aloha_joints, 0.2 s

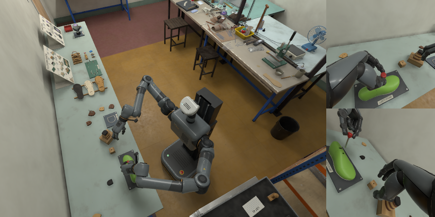R joints 110 110 -91 136 86 -55 42, 521 -254 980, 15 2 -99, 96 23 15, 42, tips 16 18 124, 26 76 125, 6 76 125, -13 40 67. L joints 101 60 -83 83 -56 52 -141, 582 -34 988, -29 -54 -79, -95 27 17, 5, tips 16 -30 123, 25 -59 125, 6 -44 67, -13 -41 60. Torso joints 444. Base. Camera 635 426 2168, -36 -46 -81, -79 61 0
[1.758, 1.045, -1.454, 1.450, -0.983, 0.911, -2.469, 0.05, 0.016, -0.030, 0.123, 0.025, -0.059, 0.125, 0.006, -0.044, 0.067, -0.013, -0.041, 0.060, 1.923, 1.920, -1.585, 2.380, 1.504, -0.963, 0.734, 0.44, 0.016, 0.018, 0.124, 0.026, 0.076, 0.125, 0.006, 0.076, 0.125, -0.013, 0.040, 0.067, 0.444, 0.000, 0.000, 0.000]

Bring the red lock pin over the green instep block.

[1.727, 1.044, -1.460, 1.468, -1.003, 0.876, -2.471, 0.00, 0.017, -0.035, 0.122, 0.025, -0.054, 0.123, 0.006, -0.044, 0.067, -0.013, -0.041, 0.060, 1.910, 1.939, -1.587, 2.329, 1.726, -0.846, 0.378, 0.43, 0.016, 0.017, 0.123, 0.026, 0.076, 0.125, 0.006, 0.076, 0.125, -0.013, 0.040, 0.066, 0.444, 0.000, 0.000, 0.000]
